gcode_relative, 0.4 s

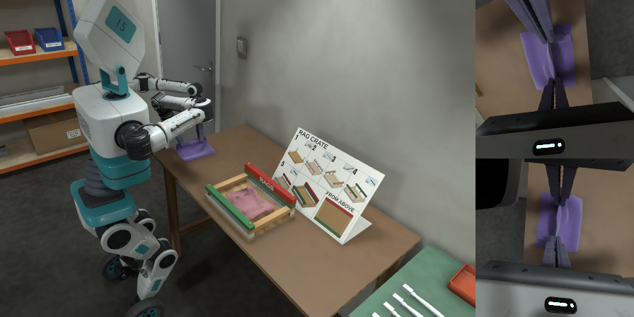R 378 94 60, 33 -12 -94, -6 -99 11, 4. L 485 87 57, -1 -21 -98, 6 98 -21, 5. Base. Camera -269 -1211 941, 51 66 -56, 81 -59 4

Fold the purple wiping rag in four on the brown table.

T1 G91 G1 X1.8 Y19.4 Z-25.5 A-1.3 B0.3 C-0.2 S0.0
T2 G91 G1 X1.6 Y19.7 Z-25.6 A-1.5 B0.2 C0.0 S0.0
